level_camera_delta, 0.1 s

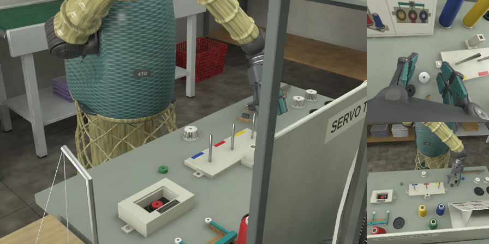R 283 607 1276, 23 78 -58, -93 0 -36, 56. Camera 675, 0 45 89, 100 -1 0

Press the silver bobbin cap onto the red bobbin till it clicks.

R499507500500500500497
